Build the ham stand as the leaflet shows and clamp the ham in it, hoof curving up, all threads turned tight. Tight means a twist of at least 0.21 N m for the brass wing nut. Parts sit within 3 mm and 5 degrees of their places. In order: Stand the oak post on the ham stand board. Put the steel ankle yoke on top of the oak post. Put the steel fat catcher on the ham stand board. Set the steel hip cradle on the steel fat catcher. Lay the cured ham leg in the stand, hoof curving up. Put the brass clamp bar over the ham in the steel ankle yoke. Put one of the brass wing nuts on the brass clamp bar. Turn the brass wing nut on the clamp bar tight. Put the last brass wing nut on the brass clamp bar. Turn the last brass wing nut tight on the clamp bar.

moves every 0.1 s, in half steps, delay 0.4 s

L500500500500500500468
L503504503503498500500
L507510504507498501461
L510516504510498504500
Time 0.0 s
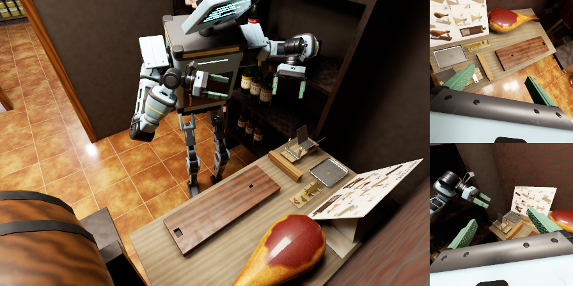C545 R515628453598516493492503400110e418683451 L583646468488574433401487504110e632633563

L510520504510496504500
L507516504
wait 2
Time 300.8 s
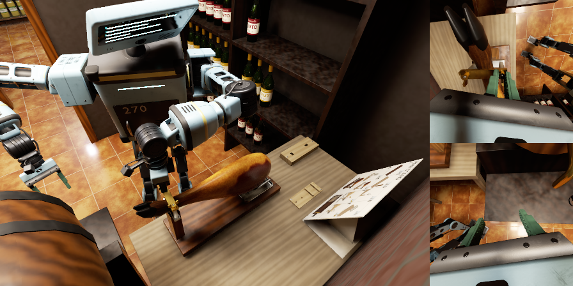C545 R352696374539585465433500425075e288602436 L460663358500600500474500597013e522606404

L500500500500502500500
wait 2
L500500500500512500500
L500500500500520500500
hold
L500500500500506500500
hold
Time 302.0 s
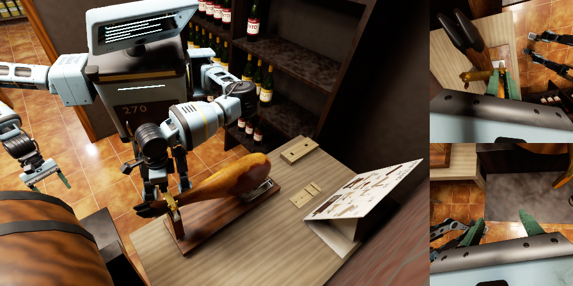C545 R352696374539585465433500425075e288602436 L460663358500600500483500598013e522606404

L498500499500496500500
L498500499500490500500
L500500500500486500500
L500500500500484500500
L498500499500484500500
L497500498500482500500e494492501
L495500497500480500500
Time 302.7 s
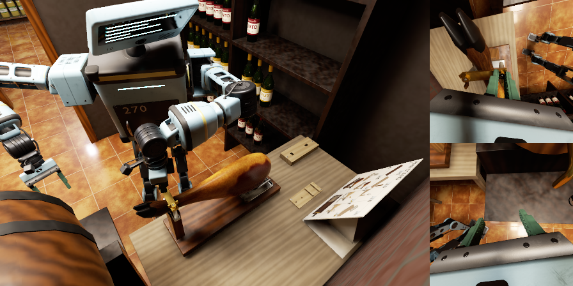C545 R352696374539585465433500425075e288602436 L459663358500600500477500597013e522606404

L495500497500482500500
L499500502500484500500
L505500503500488500500
L507500505500490500500
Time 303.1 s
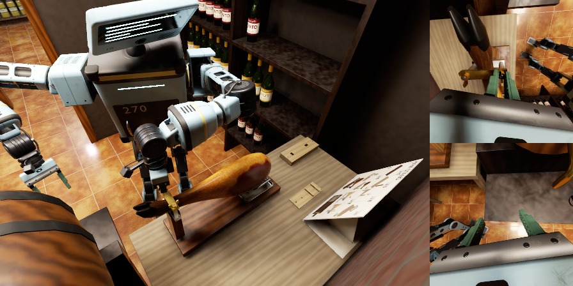C545 R352696374539585465433500425075e288602436 L459663358500600500465499594013e521605404

L508500506500490500500
L508500506500492500500
hold
hold
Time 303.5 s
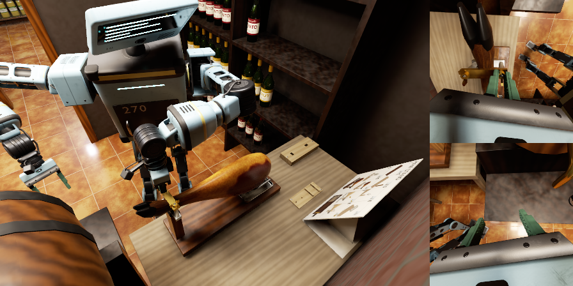C545 R352696374539585465433500425075e288602436 L459663358499600500458500591013e522605404

hold
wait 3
L503500502501504498500
L503500502501508498500
L503500502501510498500
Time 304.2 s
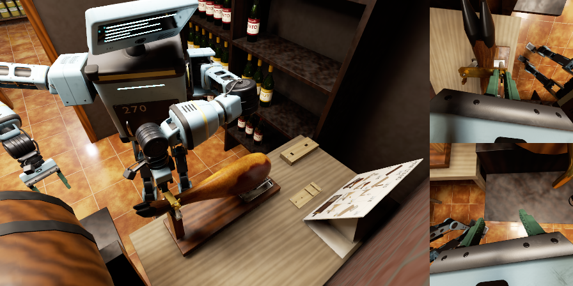C545 R352696374539585465433500425075e288602436 L460663358499600500455500589013e523605404

L503500502501510498500
hold
hold
hold
hold
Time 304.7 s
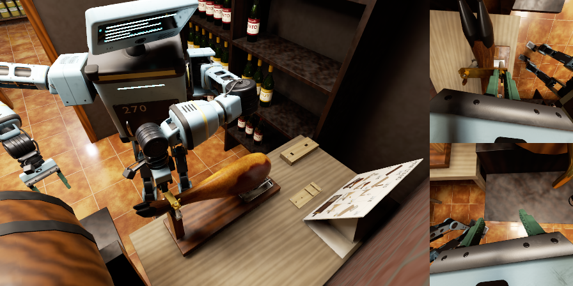C545 R352696374539585465433500425075e288602436 L460663358499600500460500592013e523605404

hold
hold
hold
L503500502500508500500
L503500502500516500500
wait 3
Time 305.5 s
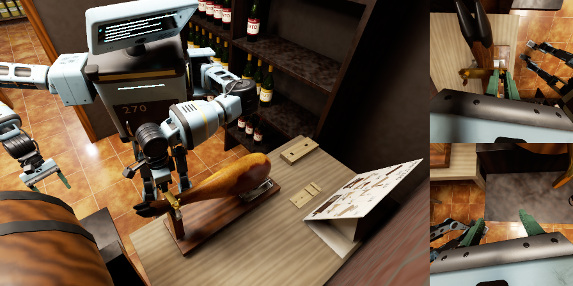C545 R352696374539585465433500425075e288602436 L460663358499600500463500593013e523605404

hold
hold
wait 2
L502500501501502498533
hold
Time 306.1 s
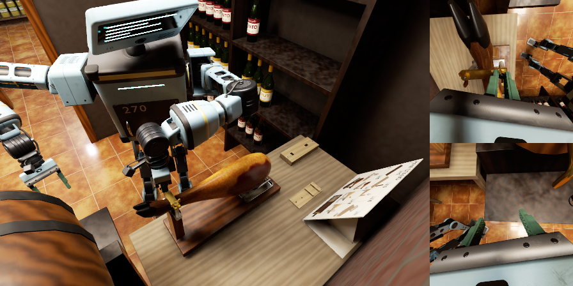C545 R352696374539585465433500425075e288602436 L460663358499600500467500595013e523605404

hold
hold
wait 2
L500488500
L500466500
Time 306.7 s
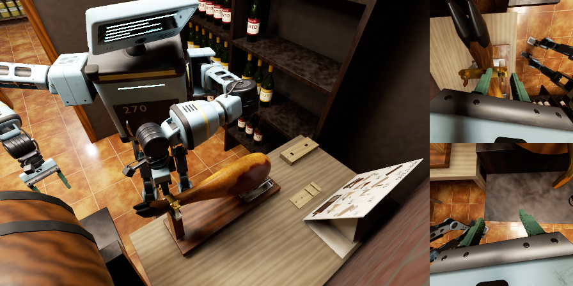C545 R352696374539585465433500425075e288602436 L460663359500600500468500595046e523605404

L499448509
L498442523
L499446546
L500458569
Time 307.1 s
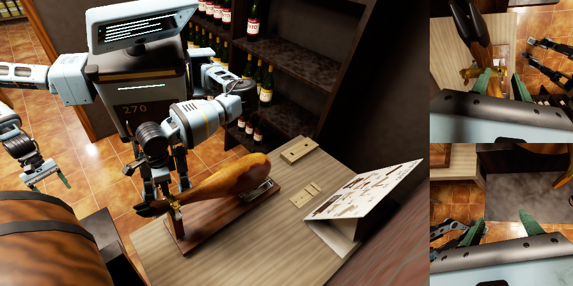C545 R352696374539585465433500425075e288602436 L460659359500600500468500595046e523604405

L499466583e533468529
L501470587
L500470586
L498472582
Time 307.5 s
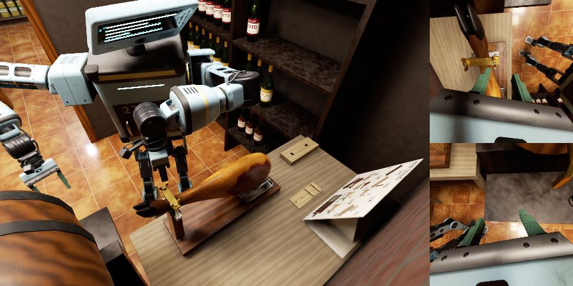C545 R352696374539585465433500425075e288602436 L460648368500600500468500595046e526598408

L499476570
L500482554
L501488533
L500496514500500500500
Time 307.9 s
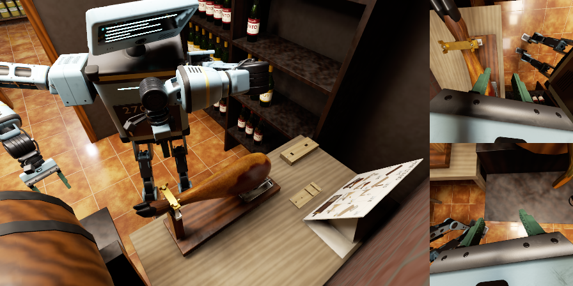C545 R352696374539585465433500425075e288602436 L460641387500600500468500595046e532592414

hold
hold
hold
hold
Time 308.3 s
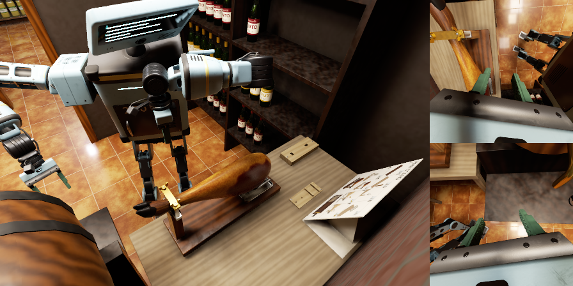C545 R352696374539585465433500425075e288602436 L460639395500600500468500595046e534590417

hold
hold
hold
hold
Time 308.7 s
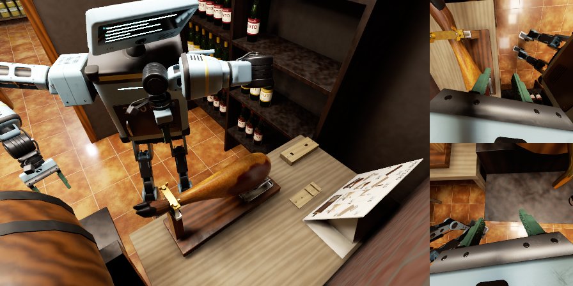C545 R352696374539585465433500425075e288602436 L459639395500600500468500595046e534590417

hold
hold
hold
hold
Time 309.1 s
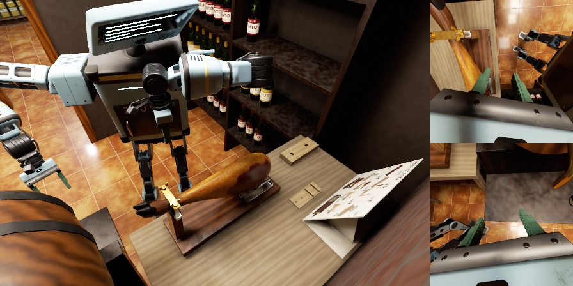C545 R352696374539585465433500425075e288602436 L459639395500600500468500595046e534590416

done
